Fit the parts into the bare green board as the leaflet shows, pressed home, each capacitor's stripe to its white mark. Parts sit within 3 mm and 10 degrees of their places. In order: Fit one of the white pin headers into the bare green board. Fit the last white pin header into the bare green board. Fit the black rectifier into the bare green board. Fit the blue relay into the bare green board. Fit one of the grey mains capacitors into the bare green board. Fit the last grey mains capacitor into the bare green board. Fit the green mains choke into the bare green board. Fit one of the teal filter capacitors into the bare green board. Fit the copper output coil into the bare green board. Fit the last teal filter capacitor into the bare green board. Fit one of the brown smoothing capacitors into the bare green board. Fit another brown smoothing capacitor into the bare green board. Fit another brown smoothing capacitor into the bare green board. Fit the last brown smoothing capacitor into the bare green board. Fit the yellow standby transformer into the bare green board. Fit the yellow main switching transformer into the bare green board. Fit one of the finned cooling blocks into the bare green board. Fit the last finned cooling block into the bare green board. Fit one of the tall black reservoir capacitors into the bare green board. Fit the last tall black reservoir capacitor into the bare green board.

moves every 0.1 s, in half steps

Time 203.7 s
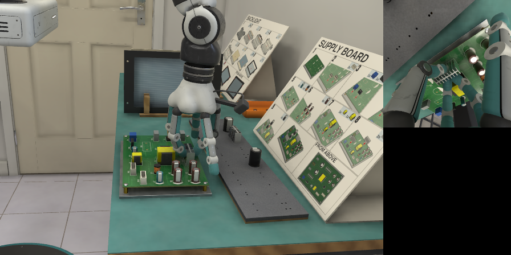C521 R503581431495600498401495484012t500486646i600468640m508512646r492512646l411471645e451431448

hold
R498512501t500527481m491478485r508479486
R498524501t500528479m490477484r509478485
R496526500
R496526500t500527480m486479483r513480484
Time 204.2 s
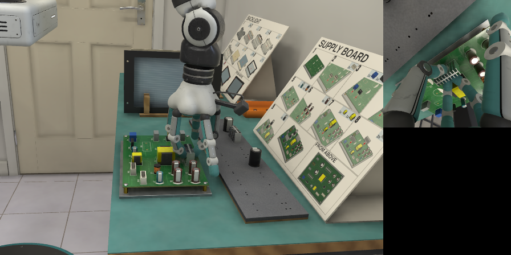C521 R504582431495600498401495484011t500487646i600468640m508512646r493512645l411471645e452432448

R496520500
R496512500
R496504500
R496498500
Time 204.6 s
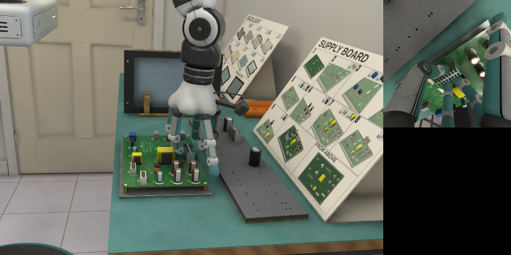C521 R504582431495600498401495485011t500487645i600468640m507513646r493513645l411471645e452432448

R496498500
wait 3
Rt500521486m490483488r510484489
Rt500507496m496494497r503494497
Rt500499500m500501500r500501500
hold
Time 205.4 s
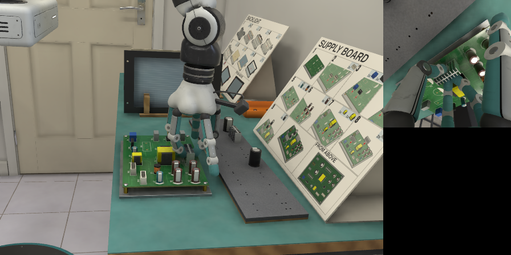C521 R504581431495600498401495485013t500486646i600468640m507513646r493513646l411471645e451432448

Rt500500499m500501499r500501499
Rt500500499m501501499r499501499
Rt500499499m502502499r498502499
Rm502502500r498502500
R497498499t500499500r498503501
R498484501t500499500m502503501r498503501
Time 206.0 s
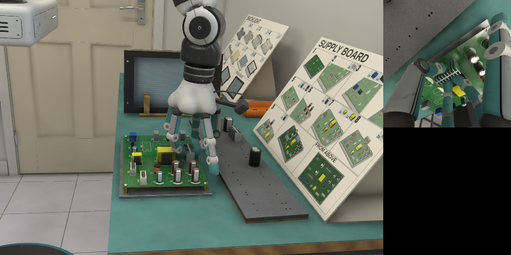C521 R503581431495600498401494484019t500483645i600468640m509515645r491515645l411471645e451431448

R501470506500494500500r498503501
R514466520502468499500t500499500i502499498r499501500l496499498
R523472531502440499500t500498501i507498494m501500501r499500501l487496492
R525484537502422499500t500497501i508497494m502500501l485495491
